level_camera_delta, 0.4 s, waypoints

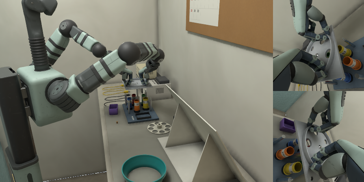R 28 425 1252, 6 99 12, -68 -4 73, 0, tips 13 32 103, 20 42 105, 6 42 104, -9 36 47. L -72 425 1257, -4 99 13, -76 5 -65, 0, tips 13 -35 104, 22 -44 105, 6 -45 105, -9 -36 47. Base. Camera 620, -2 35 94, 100 5 0

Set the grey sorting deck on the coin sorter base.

R502510500500501500501t502526486i494483490m498486490r500500500 L500510500499500501501t503471484i495514493m497519487r500501501 B500500500
